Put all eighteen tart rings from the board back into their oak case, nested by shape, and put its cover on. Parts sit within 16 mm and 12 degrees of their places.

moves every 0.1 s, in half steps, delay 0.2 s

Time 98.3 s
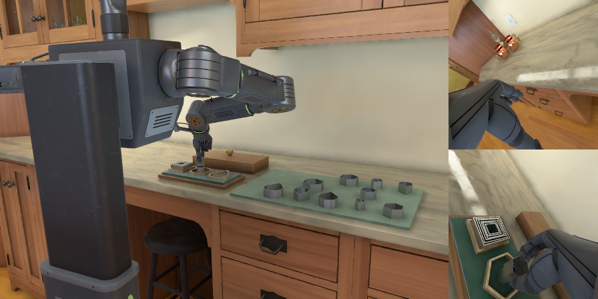C512 R474577575500600500507500600027t512520604i520559605m505559605r492535547l482535543e536517512 L336547586500600500532500405081t513510603i518411604m503410605r489410602l476412586e313500494

R503504497501502501500
R503508497503504500500
R503512497
R501514499
R500518497
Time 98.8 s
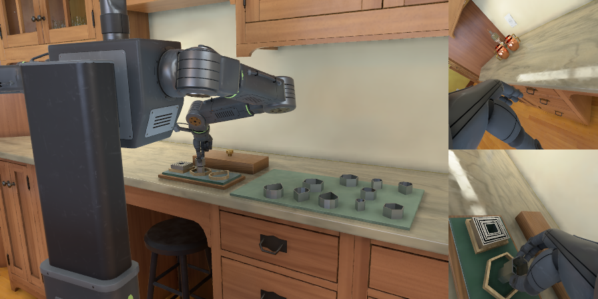C512 R474578575500600501508499600027t512520604i520559605m505559605r492535547l482535543e536517511 L336547586500600500532500405081t513510603i518411604m503410605r489410602l476412586e313500494

R500522497
R500524497
R500524497
R500522497e496506502
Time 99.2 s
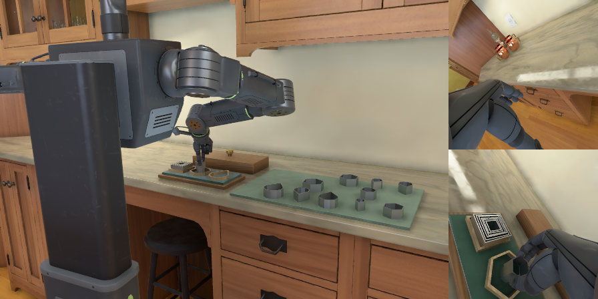C512 R474580575500600501509499600027t512520604i520559605m505559605r492535547l482535543e535519511 L336547586500600500532500405081t513510603i518411604m503410605r489410602l476412586e313500494

R501518496
R503510497
hold
hold
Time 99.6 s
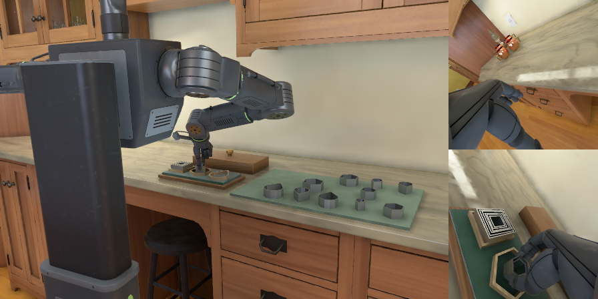C512 R474584575500600501508499600027t512520604i520559605m505559605r492535547l482535543e534521511 L336547586500600500532500405081t513510603i518411604m503410605r489410602l476412586e313500494

hold
R500500497t501512498i500494499m500494499r500501500
Rt500499500i500499500m500499500r500500499
Ri500501500m500501500r500499500
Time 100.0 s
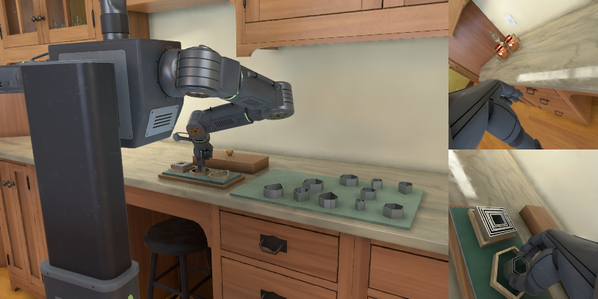C512 R474585575500600501508499600027t512520604i520559605m505559605r492535547l482535543e534521511 L336547586500600500532500405081t513510603i518411604m503410605r489410602l476412586e313500494

Rt500499500i500502500m500502500r500499500
Rt500499500i500503500m500502500
Rt500498500i500503500m500503500
R501500499t500494500i500505500m500505500r500500503l500500502
Rt501495500l500499503
Rr500499506l500498505
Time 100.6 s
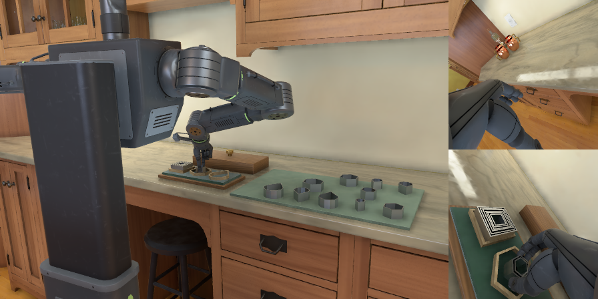C512 R474585575500600501508499600033t512517604i520562606m506562605r492534547l482535543e534521511 L336547586500600500532500405081t513510603i518411604m503410605r489410602l476412586e313500494

hold
Rr500500502l500500503
R500496497r500500502l501500501
R503482497l501500501
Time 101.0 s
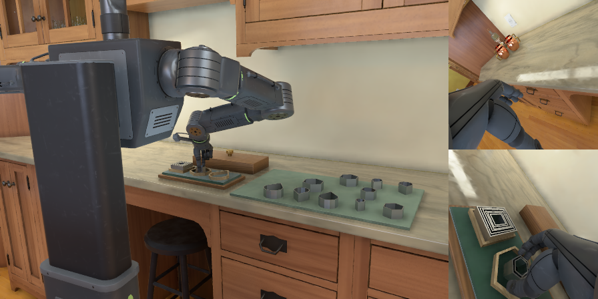C512 R474585575500600501508499600041t513512604i520566606m506566605r492533553l482533547e534521511 L336547586500600500532500405081t513510603i518411604m503410605r489410602l476412586e313500494

R505460494499500501500l500500501
R529450483497500500500t500495500i500506500m500505500r500500501l500500501
R566454463497502500500m500506500l500500501
R598468447499504499500e574466426
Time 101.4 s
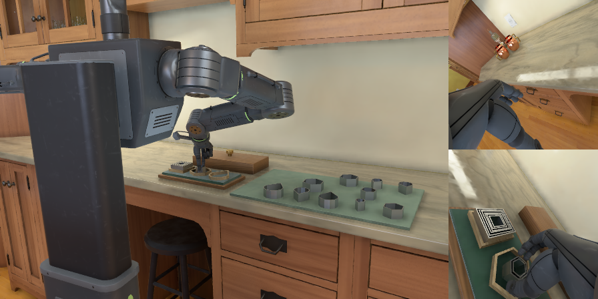C512 R474583575500600501508499600042t513512604i520566606m506566605r492533554l482533549e535520511 L336547586500600500532500405081t513510603i518411604m503410605r489410602l476412586e313500494

R619484433r500500501e581468403
R627494430500504500500t500499500e579472388
R630498427500504500500e570476380
R630500427500506500500e562474374
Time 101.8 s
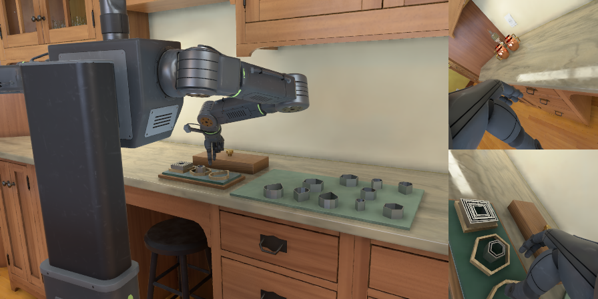C512 R487577568500600500510500599052t513507604i520572606m506572605r492533555l482533550e545515501 L336547586501600500532500405081t513510603i518411604m503410605r489410602l476412586e313500494

R629500428499506499500
R629500428499506499500
R632500428
R632500428499506501500
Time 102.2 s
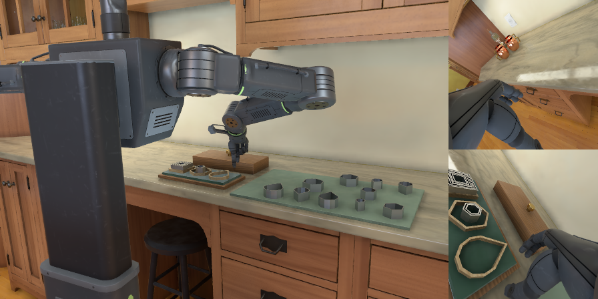C512 R508577557500600501513499599053t513507604i520572606m506572605r492533556l482533550e556511481 L336547585501600500532500405081t513510603i518411604m503410605r489410602l476412586e313500494

R632500428
R630500427500506500500
R629498428500506500500
R629498428
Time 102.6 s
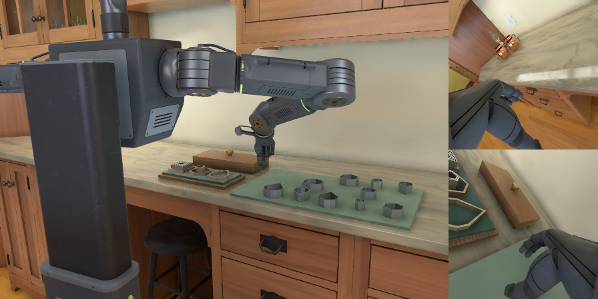C512 R529577545500600500515500599053t513507604i520572606m506572605r492533556l482533550e560507460 L337547585500600500532500405081t513510603i518411604m503410605r489410602l476412586e313500494

R629498428500506500500
R632498428
R630500430501506499500
R630500430501506499500
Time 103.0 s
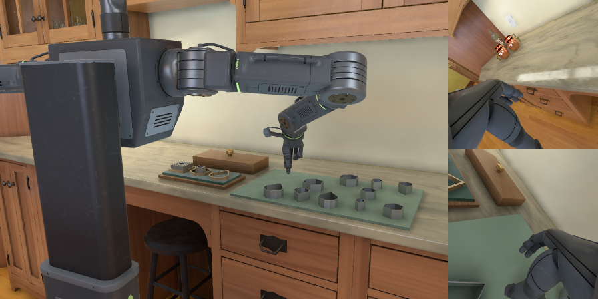C512 R550577534500600500518500598053t513507604i520572606m506572605r492533556l482533550e558504443 L337547585500600500532500405081t513510603i518411604m503410605r489410602l476412586e313500494

R630500430500506497500
R630502430499506499500
R630508430
R625514433500504500500
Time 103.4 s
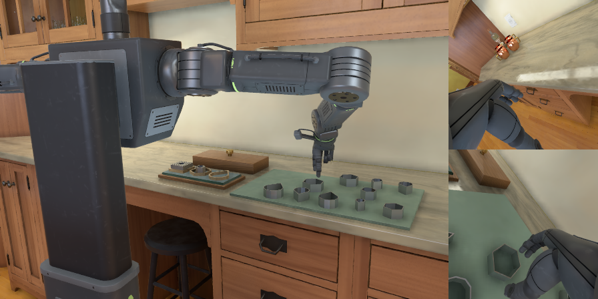C512 R571577523500600500521500598053t513507604i520572606m506572605r492533556l482533550e556502433 L337547585500600500532500405081t513510603i518411604m503410605r489410602l476412586e313500494

R615518437501504499500
R596520447
R572518460
R546514474
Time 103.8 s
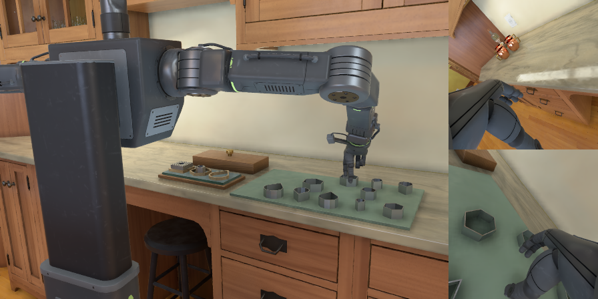C512 R591580512499600500523500597053t513507604i520572606m506572605r492533556l482533550e555502431 L337546585500600500532500405081t513510603i518411604m503410605r489410602l476412586e313500494

hold
hold
R503500497
hold
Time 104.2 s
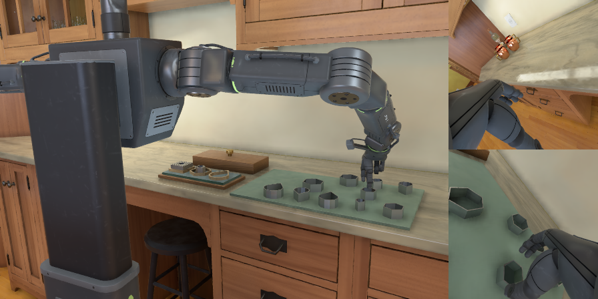C512 R601582506500600500524500597053t513507604i520572606m506572605r492533556l482533550e556503433 L337546585500600500532500405081t513510603i518411604m503410605r489410602l476412586e313500494

hold
R500512497500502500500
R501524496
R501530496
R500528497t500503500i500498500m500497500
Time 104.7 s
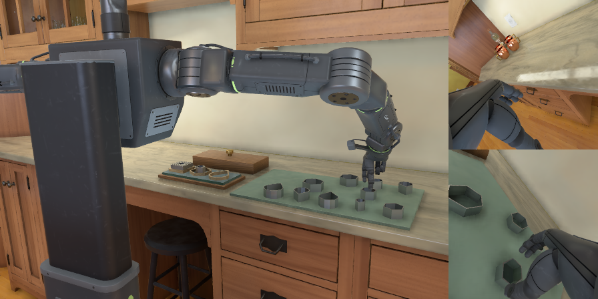C512 R601583506500600500524500597053t513507604i520572606m506572605r492533556l482533550e556503433 L337546585500600500532500405081t513510603i518411604m503410605r489410602l476412586e313500494

R500522497t500509500i500492500m500492500
R499516499t500512500i500489500m500488500
Rt500511500i500489500m500489500
Rt500505499i500497499m500497499
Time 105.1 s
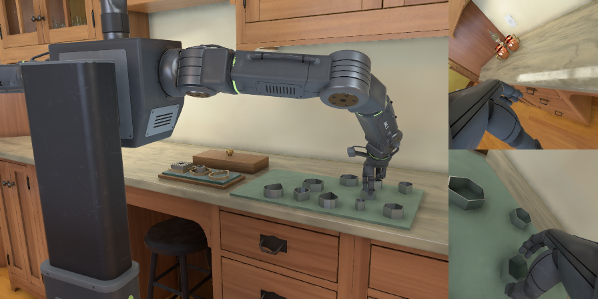C512 R602587506500600500525500597047t513509605i520570606m506569605r492533556l482533550e557505435 L337546585500600500532500405081t513510603i518411604m503410605r489410602l476412586e313500494

Rt501513497i499495499m499495498r500500498l500500498
Rt502522494i499491498m499491497
Rt502523494i499490498m499490497r500500497l501500498
Rt502523494i499488498m500488497l501501498
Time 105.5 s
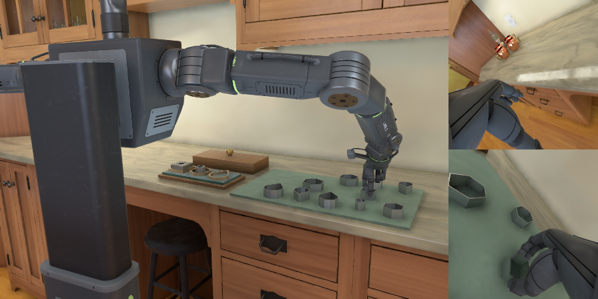C512 R602588506500600500525500597035t513515604i520563605m506563605r492533555l482533550e557505436 L337547585500600500532500405081t513510603i518411604m503410605r489410602l476412586e313500494

R500486500r500500498
R500464500r500500498l500500498
R486438506r500500498l500500498
R462418517500498500500
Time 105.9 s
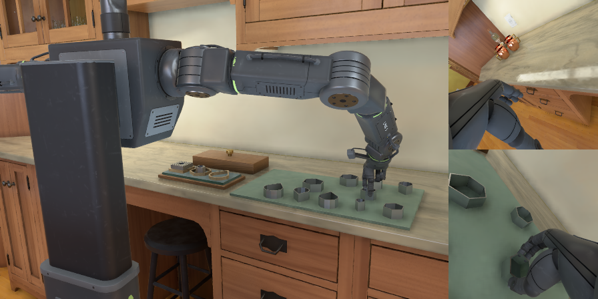C512 R602588506500600500525500597034t513516604i520563605m506563605r492533552l483534547e557505436 L337547585500600500532500405081t513510603i518411604m503410605r489410602l476412586e313500494

R431422534t502524493r500500498l500500498
R403444549500496500500
R385468560500496500500
R377486566500494500500m499488496r500501498l500501499
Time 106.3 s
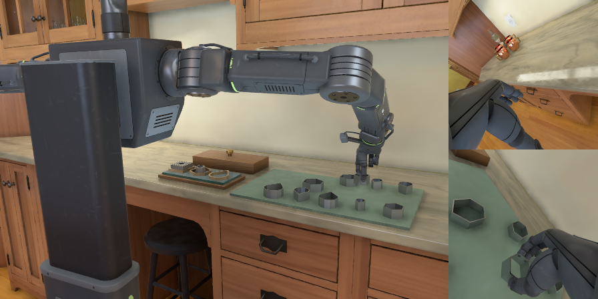C512 R597578508500600500524500597034t513516604i520563605m506563605r492533550l482534545e555502430 L337546585500600500532500405081t513510603i518411604m503410605r489410602l476412586e313500494

R372494567
R370498567501494501500
R370498567501494501500
R370498567r499501499l500501499
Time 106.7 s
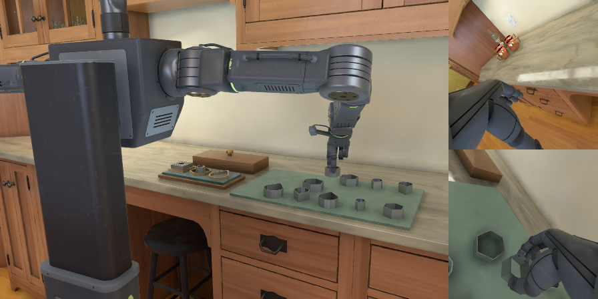C512 R578574518501600499522500598034t513517604i520563605m505563605r492534548l482534543e555502430 L337547585500600500532500405081t513510603i518411604m503410605r489410602l476412586e312500494

R370498567501496501500
R371498566501496501500e517514573
R371498566501494501500
R371498566r500501500
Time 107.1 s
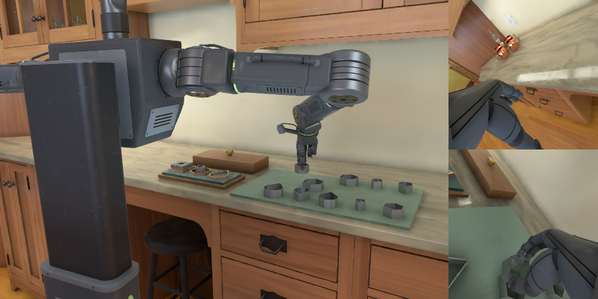C512 R555574531500600500519500598034t513517604i520563605m505563605r491535547l482535543e557504437 L337547585500600500532500405081t513510603i518411604m503410605r489410602l476412586e313500494

R371498566500494500500
R371498566501494501500
R370498565501494501500e495526618
R370500565501494501500
